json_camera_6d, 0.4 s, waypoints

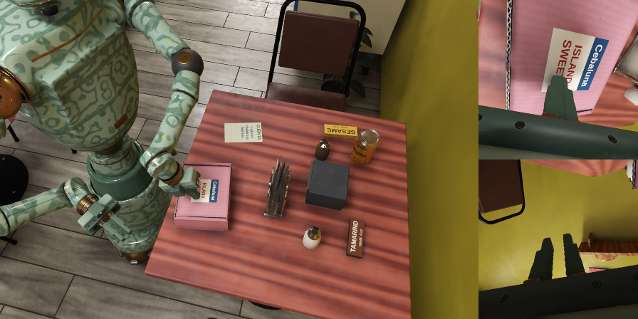R -326 211 1019, 81 55 -23, 59 -67 45, 16. L -136 111 1123, 40 52 75, 91 -18 -36, 0. Base. Camera 1910, 0 -55 -83
{"right": {"position": [-0.326, 0.211, 1.019], "rotation": [-0.091, 0.503, 0.860, 0.586, -0.671, 0.454], "gripper": 0.016}, "left": {"position": [-0.136, 0.111, 1.123], "rotation": [0.055, -0.834, 0.549, 0.915, -0.179, -0.362], "gripper": 0.000}, "base": [0.000, 0.000, 0.000]}

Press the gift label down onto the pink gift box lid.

{"right": {"position": [-0.326, 0.211, 1.019], "rotation": [-0.091, 0.503, 0.860, 0.586, -0.671, 0.455], "gripper": 0.016}, "left": {"position": [-0.136, 0.100, 1.107], "rotation": [0.056, -0.834, 0.548, 0.915, -0.176, -0.362], "gripper": 0.000}, "base": [0.000, 0.000, 0.000]}
